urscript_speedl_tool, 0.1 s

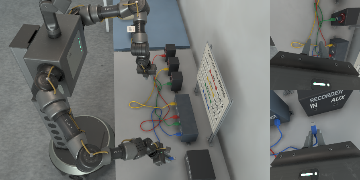R 187 1296 567, 63 77 5, 7 1 -100, 15. L 95 1168 1037, 22 96 14, 95 -19 -24, 28. Base. Camera 2139, 0 78 63, 100 0 0

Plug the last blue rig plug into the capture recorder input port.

speedl(in_tool([0.005, 0.029, 0.072, 0.00, 0.02, -0.02]), a=5) # right
rq_move(255) # right
speedl(in_tool([0.043, -0.016, 0.004, -0.20, 0.09, 0.67]), a=5) # left
rq_move(191) # left
set_base([0.000, 0.000, 0.00])
